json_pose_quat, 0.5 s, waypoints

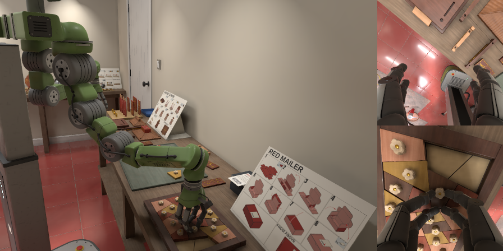R 251 -656 38, 0 0 -100, -100 7 0, 16, tips 19 -16 147, 18 16 147, -18 9 144, -18 -9 144. L 459 461 210, 0 0 -100, 34 -94 0, 126, tips 18 74 147, 18 -74 147, -18 -74 147, -18 74 147. Base. Camera -303 -1172 640, 68 67 -30, 71 -70 4
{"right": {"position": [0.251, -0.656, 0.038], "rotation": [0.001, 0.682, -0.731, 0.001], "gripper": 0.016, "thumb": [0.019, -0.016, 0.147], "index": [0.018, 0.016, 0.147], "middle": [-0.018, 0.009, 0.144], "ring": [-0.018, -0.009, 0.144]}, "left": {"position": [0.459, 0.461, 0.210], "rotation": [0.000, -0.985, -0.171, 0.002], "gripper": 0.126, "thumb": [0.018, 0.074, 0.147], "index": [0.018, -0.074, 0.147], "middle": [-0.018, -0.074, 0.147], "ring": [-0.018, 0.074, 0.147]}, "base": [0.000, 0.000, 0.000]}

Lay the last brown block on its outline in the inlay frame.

{"right": {"position": [0.252, -0.655, 0.037], "rotation": [0.000, 0.682, -0.731, 0.001], "gripper": 0.022, "thumb": [0.019, -0.019, 0.147], "index": [0.018, 0.020, 0.147], "middle": [-0.018, 0.011, 0.144], "ring": [-0.018, -0.012, 0.144]}}
